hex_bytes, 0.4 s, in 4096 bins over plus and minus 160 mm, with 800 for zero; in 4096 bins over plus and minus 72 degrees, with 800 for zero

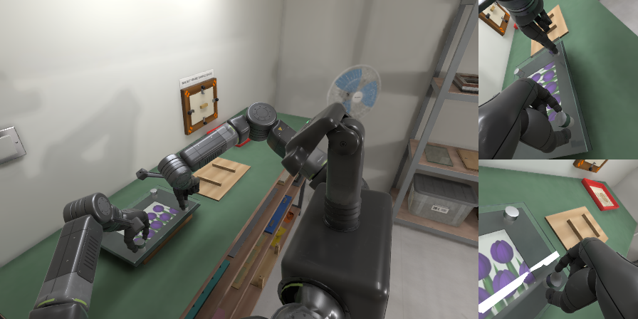R -182 574 698, 1 100 0, 2 0 100, 18, tips 14 23 124, 15 69 125, 7 44 64, -10 42 57, -22 41 52. L -276 575 521, 0 100 0, -28 0 -96, 18, tips 15 -24 124, 15 -69 126, 7 -44 65, -10 -42 57, -22 -41 52. Base. Camera 652, 1 50 87, 100 -1 0

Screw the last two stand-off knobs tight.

8007F87FE8038073D6CDB8008008008007F280A8007F68578027F68407FF7F98308047FB7FE7FA8033DFCDC8008008008008008007F87FE84D80180D84180A80C837800800800
